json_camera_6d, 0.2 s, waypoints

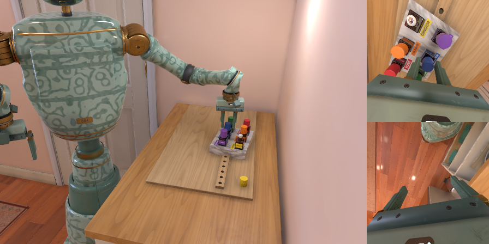R -525 114 870, 0 89 45, 94 -16 32, 110. L 191 12 1212, -1 89 46, -100 -5 8, 36. Base. Camera 1526, 0 -89 -45
{"right": {"position": [-0.525, 0.114, 0.870], "rotation": [-0.351, -0.426, 0.834, 0.936, -0.155, 0.315], "gripper": 0.110}, "left": {"position": [0.191, 0.012, 1.212], "rotation": [-0.094, 0.455, -0.886, -0.996, -0.051, 0.079], "gripper": 0.036}, "base": [0.000, 0.000, 0.000]}

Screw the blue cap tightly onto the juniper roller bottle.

{"right": {"position": [-0.525, 0.114, 0.870], "rotation": [-0.351, -0.425, 0.834, 0.936, -0.155, 0.315], "gripper": 0.110}, "left": {"position": [0.191, 0.011, 1.213], "rotation": [-0.077, 0.456, -0.887, -0.997, -0.044, 0.064], "gripper": 0.036}, "base": [0.000, 0.000, 0.000]}
